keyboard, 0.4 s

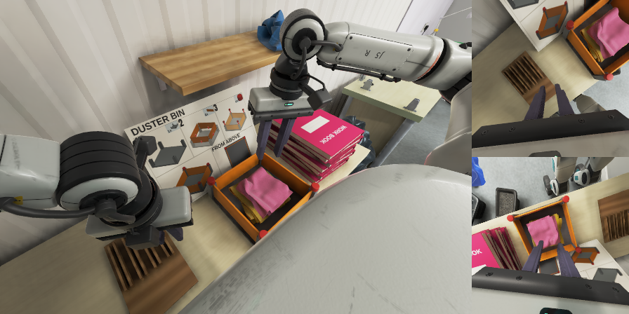R 84 341 347, -7 100 1, -97 -7 -24, 36. L -136 395 157, -3 99 16, 98 0 19, 26. Base. Head -40 46. Camera 583, 0 72 69, 100 0 0

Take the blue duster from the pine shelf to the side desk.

R> d5 r46 w6 e15 j4
